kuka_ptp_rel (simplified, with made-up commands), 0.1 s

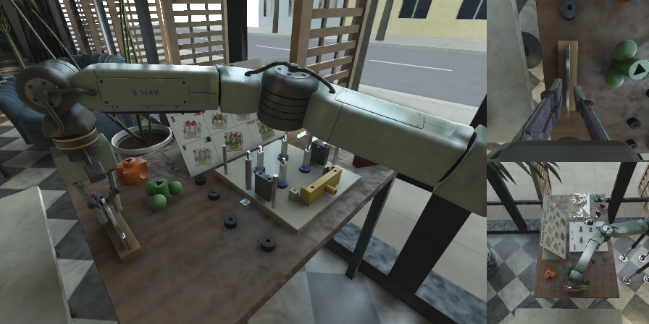R joints -8 100 -91 55 -82 95 -117, 771 382 82, 0 -1 -100, -1 -100 1, 20. Torso joints 611. Base. Camera 313 407 422, 64 -55 -54, -66 -75 -1

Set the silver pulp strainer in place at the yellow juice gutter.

PTP_REL {A1 0.16, A2 -0.63, A3 -0.30, A4 0.46, A5 -0.31, A6 -0.66, A7 0.22}
GRIP(19.6)
